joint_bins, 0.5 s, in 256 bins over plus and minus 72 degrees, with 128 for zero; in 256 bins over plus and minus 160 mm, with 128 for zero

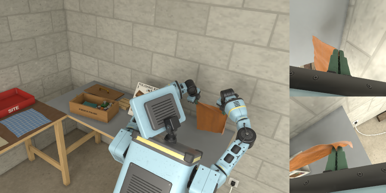R joints 150 21 -89 63 91 -90 -121, 675 -157 296, 45 3 -89, -25 -96 -16, 2. L joints 147 11 -87 57 88 -80 -50, 702 58 291, 55 -15 -82, 82 -9 57, 2. Torso joints 333. Base. Camera -804 -371 1137, 76 44 -48, 53 -85 6

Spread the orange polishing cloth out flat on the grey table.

124 132 132 128 133 127 110 0 127 128 128 129 129 126 129 0 128 128 128 128
